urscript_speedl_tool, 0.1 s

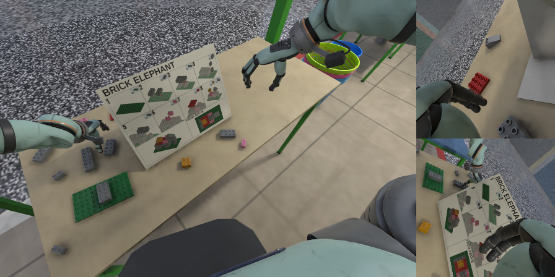R 139 291 359, 0 100 0, -97 0 24, 44, tips 12 11 104, 18 67 105, 3 67 105. L -357 536 351, 0 100 0, 12 0 -99, 81, tips 13 8 104, 18 -86 105, 3 -87 105. Base. Camera 604, 2 83 56, 100 -3 0

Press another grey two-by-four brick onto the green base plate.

speedl(in_tool([0.000, 0.000, 0.000, 0.00, 0.00, 0.00]), a=5) # right
rq_move(116) # right
set_thumb([0.000, 0.000, 0.000]) # right
set_index([0.000, 0.000, 0.000]) # right
set_middle([0.000, 0.000, 0.000]) # right
speedl(in_tool([0.000, 0.000, 0.000, 0.00, 0.00, 0.00]), a=5) # left
rq_move(1) # left
set_thumb([0.000, 0.000, 0.000]) # left
set_index([0.000, 0.000, 0.000]) # left
set_middle([0.000, 0.000, 0.000]) # left
set_base([0.000, 0.000, 0.00])
